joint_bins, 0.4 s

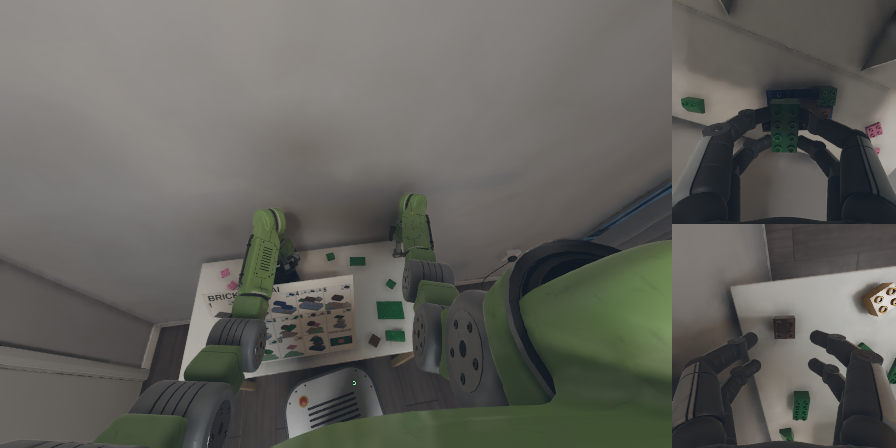R joints 26 16 25 40 150 99 -42, 519 -407 65, 0 0 -100, -97 23 0, 58, tips 18 -37 147, 18 37 147, -18 37 146, -18 -37 146. L joints -19 19 13 64 140 118 78, 538 41 120, -1 0 -100, -16 99 0, 25, tips 18 21 145, 18 -20 146, -18 -19 146, -18 21 146. Torso joints 833. Base. Camera 105 -23 911, 57 -17 -81, -29 -96 0

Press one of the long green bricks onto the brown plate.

128 128 128 128 128 128 128 117 128 128 128 128 128 128 128 128 128 128 128 128 128 131 125 126 130 125 140 20 128 128 128 128 128 128 128 128 128 128 128 128 128 128 128 128
